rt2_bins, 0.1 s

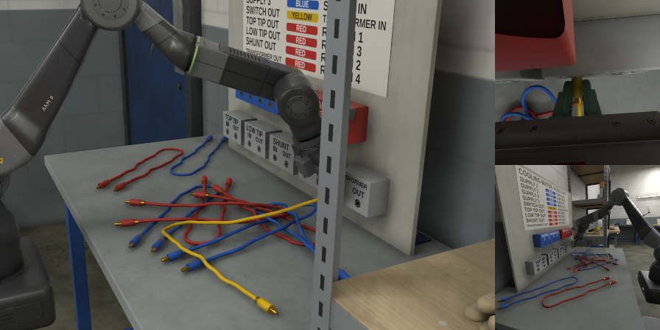R 707 -258 84, 44 0 -90, 1 -100 0, 13. Base. Camera 59 -1128 498, 44 84 -31, 89 -46 1

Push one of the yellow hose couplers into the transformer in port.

0 128 128 128 128 129 128 197 128 128 128
